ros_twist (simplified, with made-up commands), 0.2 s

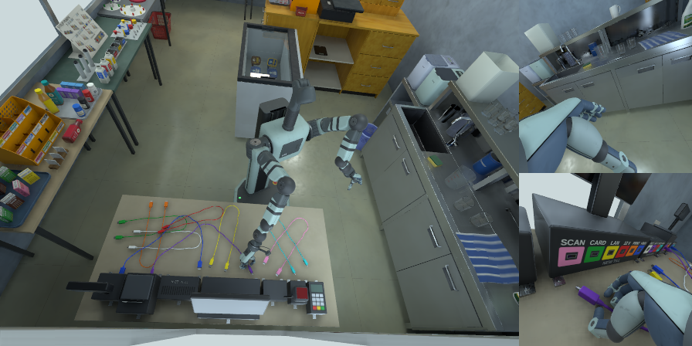R 558 -482 3, 44 0 -90, -2 -100 0, 12, tips 14 22 90, 15 56 92, 5 36 62, -8 34 56. L 461 314 134, 42 0 -91, 0 -100 0, 81, tips 13 10 103, 18 -89 104, 3 -89 105, -11 -90 102. Base. Camera 755 -703 1336, -43 35 -83, 48 87 12

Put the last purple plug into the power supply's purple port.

right_twist: {linear: {x: -0.001, y: 0.001, z: -0.032}, angular: {x: 0.00, y: 0.00, z: 0.00}}
right_gripper: {position: 0.012}
right_thumb: {thumb_x: 0.000, thumb_y: 0.000, thumb_z: 0.000}
right_index: {index_x: 0.000, index_y: 0.000, index_z: 0.000}
right_middle: {middle_x: 0.000, middle_y: 0.000, middle_z: 0.000}
right_ring: {ring_x: 0.000, ring_y: 0.000, ring_z: 0.000}
left_twist: {linear: {x: 0.000, y: 0.000, z: 0.000}, angular: {x: 0.00, y: 0.00, z: 0.00}}
left_gripper: {position: 0.081}
left_thumb: {thumb_x: 0.000, thumb_y: 0.000, thumb_z: 0.000}
left_index: {index_x: 0.000, index_y: 0.000, index_z: 0.000}
left_middle: {middle_x: 0.000, middle_y: 0.000, middle_z: 0.000}
left_ring: {ring_x: 0.000, ring_y: 0.000, ring_z: 0.000}
cmd_vel: {linear: {x: 0.000, y: 0.000}, angular: {z: 0.00}}
